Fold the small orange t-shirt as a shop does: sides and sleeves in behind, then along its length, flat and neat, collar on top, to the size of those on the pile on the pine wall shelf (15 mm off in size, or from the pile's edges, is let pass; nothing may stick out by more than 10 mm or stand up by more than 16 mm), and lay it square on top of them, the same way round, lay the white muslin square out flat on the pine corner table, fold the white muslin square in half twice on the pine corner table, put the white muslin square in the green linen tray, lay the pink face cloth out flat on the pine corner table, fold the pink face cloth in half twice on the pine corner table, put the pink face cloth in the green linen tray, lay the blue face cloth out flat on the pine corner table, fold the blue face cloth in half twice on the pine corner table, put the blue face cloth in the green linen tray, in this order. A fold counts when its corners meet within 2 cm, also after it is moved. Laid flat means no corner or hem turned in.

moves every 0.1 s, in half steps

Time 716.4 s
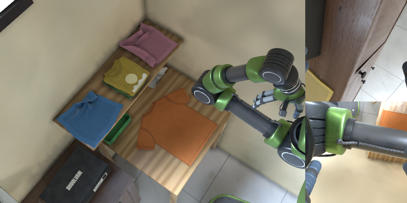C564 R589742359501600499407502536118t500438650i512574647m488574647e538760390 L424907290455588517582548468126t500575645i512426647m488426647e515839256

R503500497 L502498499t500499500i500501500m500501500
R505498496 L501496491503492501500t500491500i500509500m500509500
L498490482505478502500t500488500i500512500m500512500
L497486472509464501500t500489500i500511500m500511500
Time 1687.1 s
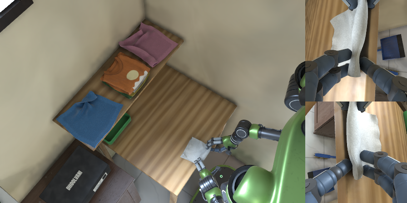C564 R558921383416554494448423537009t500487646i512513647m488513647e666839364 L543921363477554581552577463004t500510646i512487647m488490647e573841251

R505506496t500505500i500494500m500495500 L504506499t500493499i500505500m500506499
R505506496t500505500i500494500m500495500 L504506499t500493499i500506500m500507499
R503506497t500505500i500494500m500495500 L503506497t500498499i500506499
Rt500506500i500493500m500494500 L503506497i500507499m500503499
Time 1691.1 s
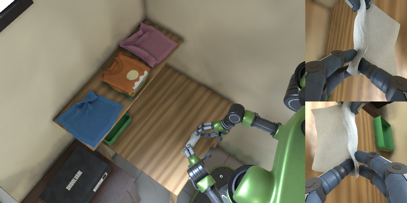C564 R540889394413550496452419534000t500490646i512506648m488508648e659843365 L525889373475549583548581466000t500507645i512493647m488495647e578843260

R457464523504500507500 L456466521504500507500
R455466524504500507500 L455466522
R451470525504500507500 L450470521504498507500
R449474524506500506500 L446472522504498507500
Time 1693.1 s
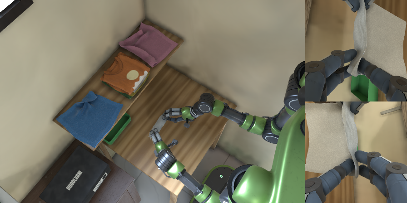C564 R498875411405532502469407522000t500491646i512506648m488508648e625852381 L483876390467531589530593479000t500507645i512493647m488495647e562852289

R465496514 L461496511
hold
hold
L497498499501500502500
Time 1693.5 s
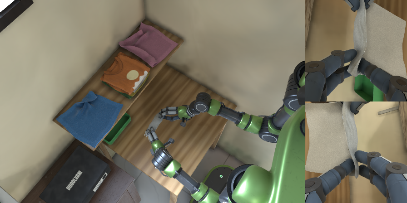C564 R493874412404529502472406520000t500491646i512506648m488508648e621852383 L478875392466529589528594480000t500507645i512493647m488495647e560852291

hold
hold
hold
hold
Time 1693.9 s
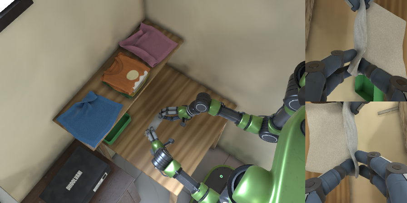C564 R493874412404529502472406520000t500491646i512506648m488508648e621852383 L478875392466529589528594480000t500507645i512493647m488495647e559852291

L501500496
R502500499
hold
hold
hold
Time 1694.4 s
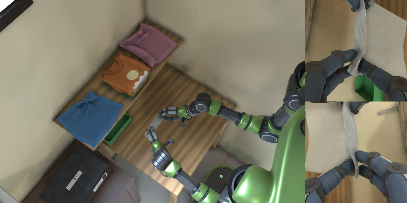C564 R493875412404529502472406520000t500491646i512506648m488508648e621852383 L478875391466529589528594480000t500507645i512493647m488495647e559852291

B500502500
B500511500
B500525500
B500539500
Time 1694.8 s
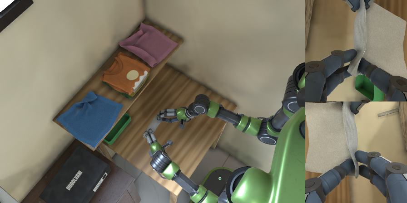C564 R490875408404529502472406520000t500491646i512506648m488508648e618852379 L475875387465529589527594480000t500507645i512493647m488495647e557852287

B499546500
B499545500
R501498497 B500536500
B500519500
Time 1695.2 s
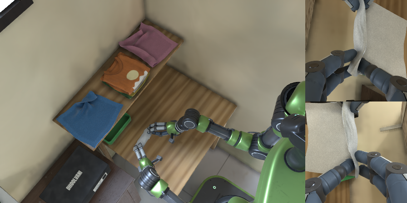C564 R478874390405530503471406519000t500491646i512506648m488508648e608852364 L463875369466528590528594481000t500507645i512493647m488495647e546852272

hold
hold
hold
hold
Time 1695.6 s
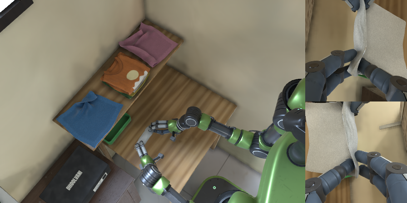C564 R481875394404529502472406520000t500491646i512506648m488508648e608852363 L466875373466529589527594480000t500507645i512493647m488495647e546852271

hold
hold
hold
hold
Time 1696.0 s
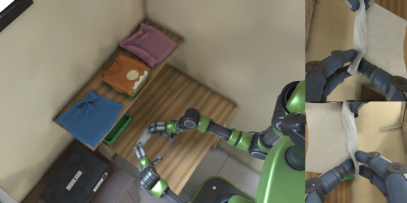C564 R479874392404530502471406519000t500491646i512506648m488508648e607852363 L464875371466529589528594481000t500507645i512493647m488495647e546852271

hold
hold
hold
hold
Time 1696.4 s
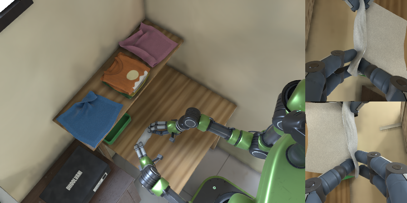C564 R479874393404529502472406520000t500491646i512506648m488508648e607852363 L465875372466529589528594480000t500507645i512493647m488495647e546852271

R501498497 L501498497
hold
L502498499
hold
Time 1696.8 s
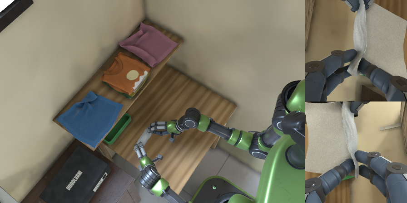C564 R479874393404529502472406520000t500491646i512506648m488508648e607852363 L465875372466529589528594480000t500507645i512493647m488495647e546852271

hold
R502498499e498510501 Le498510501
Re496518501 Le497518503
Re494524502 L501498497e497524503
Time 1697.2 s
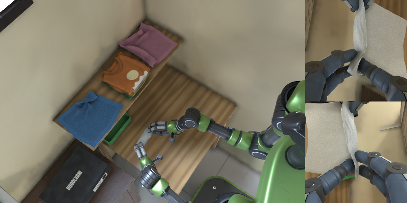C564 R479874393404529502472406520000t500491646i512506648m488508648e607853363 L465875372466529589528594480000t500507645i512493647m488495647e545853271

Re494528502 Le495530504
Re492534503 Le495534504
Re492540503 Le494540506
Re491544503 Le492544507
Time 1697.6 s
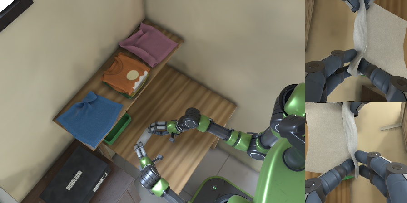C564 R479874393404530502472406520000t500491646i512506648m488508648e606858363 L465875372466529589528594480000t500507645i512493647m488495647e545858272

Re487548505 Le490548508
Re485552505 L499496498e489552510
Re484554508 Le487556511
R502496499e482556508 Le485556511
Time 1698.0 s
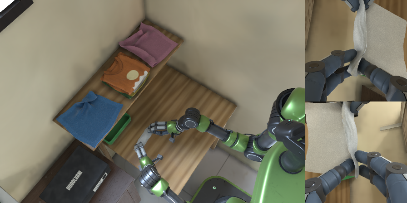C564 R479874393404529502472406520000t500491646i512506648m488508648e605866364 L465875372465529589528594480000t500507645i512493647m488495647e543866273

Re480556509 Le484556514
Re480556509 Le484556514
Re478556510 Le482556515
Re476556510 Le480556515
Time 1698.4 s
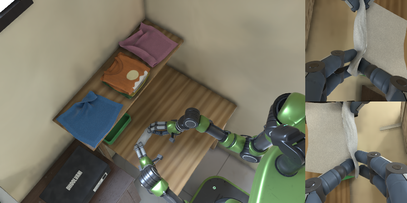C564 R479874392404530502471406520000t500491646i512506648m488508648e602874365 L465875372465529589528594480000t500507645i512493647m488495647e541874275

Re474556511 Le479556518
Re472556512 Le477556518
Re470554512 Le475556519
Re470554512 Le475554521
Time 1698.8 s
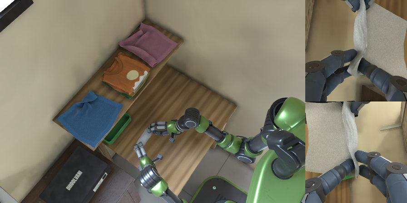C564 R479874392405530502471406520000t500491646i512506648m488508648e598883366 L465875372466529589528594480000t500507645i512493647m488495647e538883277

Re468552513 Le474554522
R502498499e467552513 Le472554522
Re468548513 Le474550522
Re470540512 L501498497e475542519
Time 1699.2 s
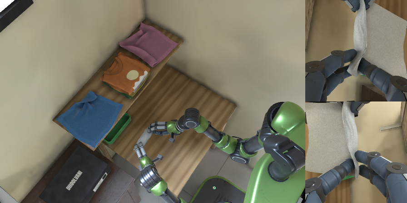C564 R479874392404530503472406520000t500491646i512506648m488508648e593891368 L465875372465529589528594480000t500507645i512493647m488495647e534892281

R502498499e476532510 Le480534515
Re480526509 Le484526514
R502500499 L502500499
Re487516506 Le490516508
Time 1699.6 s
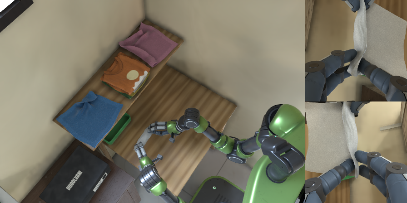C564 R479874392404530502471406520000t500491646i512506648m488508648e590896370 L465875372465529589528594480000t500507645i512493647m488495647e531896283

hold
hold
hold
hold
hold
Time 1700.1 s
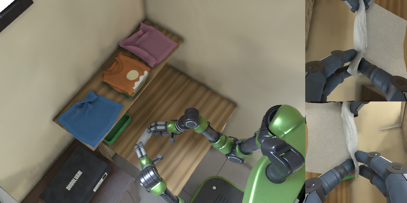C564 R479874392404530502471406520000t500491646i512506648m488508648e589897370 L465875372465529589528594480000t500507645i512493647m488495647e530898283

R486502513504500505500 L485500511504500505500
R469506527508500510500 L468504524508500510500
R456508538509500514500 L453506535509500514500
R452510544510500516500 L446508541511500515500
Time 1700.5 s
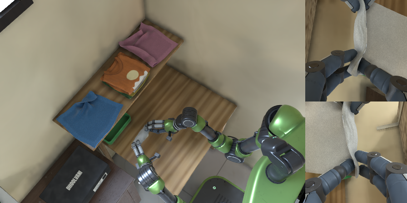C564 R475875396403525503476404516000t500491646i512506648m488508648e588897371 L460876375464524590523596483000t500506645i512493647m488495647e529897284

R450510545510500518500 L446508541511500515500
R450510545512502517500 L446508541512500517500
R450508545512502517500 L446508541512500517500
R448508545511502515500 L446508541510500516500
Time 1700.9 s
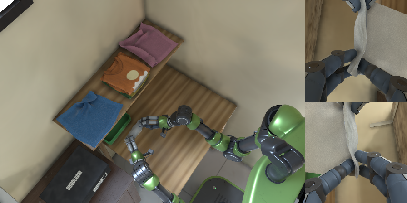C564 R466877403401516505485402511000t500491646i512506648m488508648e586896372 L451877382463516592515598490000t500506645i512493647m488495647e527897287

R448508547509500514500 L446508541509500514500
R448508547508500512500 L446506541508500512500
R448508547508500512500 L446508541508500512500
R448506545508502510500 L446508541508498510500
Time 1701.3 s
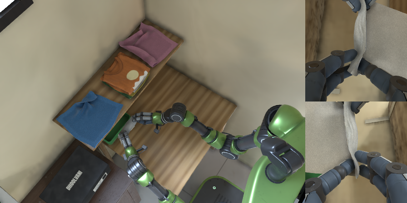C564 R458878410401509505491401507000t500491646i512506648m488508648e582895375 L443878389463509592509599494000t500506645i512493647m488495647e523895290

R448506545508502510500 L446506541508498510500
R448506545507502508500 L446506541506498511500
R448506545507500508500 L445506542505500509500
R448506545505500509500 L445506542505500509500
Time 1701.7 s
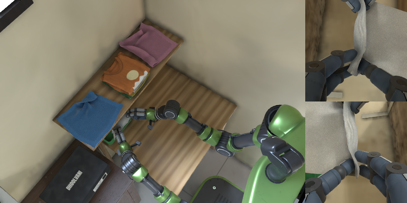C564 R449879417400505505495400503000t500491646i512506648m488508648e576892378 L435879396462504592504600497000t500506645i512493647m488494647e518893294

R450506545505500509500 L446506541505500509500
R450506545505502509500 L446506541505500509500
R451508542 L448506539
R450508540 L448508539503498503500
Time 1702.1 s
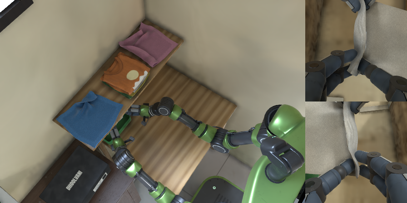C564 R442880423400501506499400501000t500491646i512506648m488508648e571889382 L427880402462501593501600499000t500506645i512493647m488494647e512890299

R450510540503500501500 L447510537
R450510540 L447510537
R450512540 L448512534501500502500
R452512538 L450512534
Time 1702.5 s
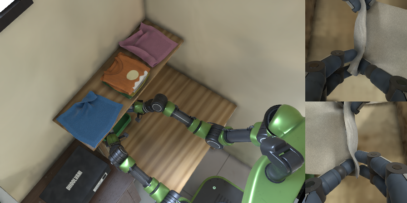C564 R433882430400500505500400500000t500491646i512506648m488508648e564885386 L418882409462500592500600500000t500506645i512493647m488494647e506886304

R453514535 L451514531
R455516534 L453514531
R457516534 L455516530497498499500
R458516533499502498500 L457518529
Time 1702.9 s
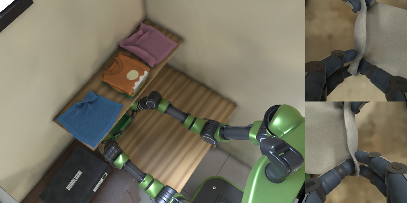C564 R425885435400500505500400500000t500491646i512506648m488508648e557879390 L411885414462500592500600500000t500506645i512493647m488494647e500880308

R462518530 L459518529
R465520527 L464520525499500498500
R472520522497500499500 L470520519499500498500
R479520518497500497500 L477520514497500497500
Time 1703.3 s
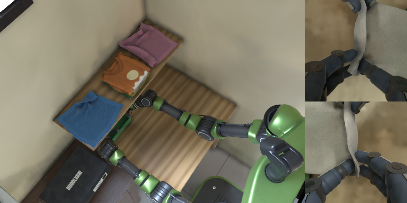C564 R419888439400501506499400501000t500491646i512506648m488508648e552874393 L405888418462501592501600499000t500506645i512493647m488494647e494875312

R487520513 L484520510
R492520509499500496500 L489520506497500497500
R494520506499500496500 L493520504497500497500
R496518506499500496500 L492520503
